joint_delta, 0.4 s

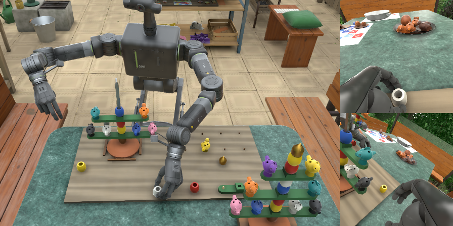R joints 95 62 -61 89 99 -67 -3, 595 -293 185, 6 24 -97, 85 50 17, 45, tips 15 17 124, 24 76 125, 6 77 125, -10 40 66, -22 39 60. L joints 100 23 -97 49 73 -40 72, 803 166 38, 22 -45 -87, -90 -44 0, 31, tips 15 -24 124, 24 -70 126, 6 -70 125, -10 -40 65, -22 -39 59. Torso joints 155. Base. Camera 1520 296 999, -77 -10 -63, -14 99 2

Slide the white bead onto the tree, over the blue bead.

R499500500500500500500500t500500500i500500500m500500500r500500500l500500500 L568533511602482419557483t502479494i499511497m500510496r500500496l501499496 B500500500
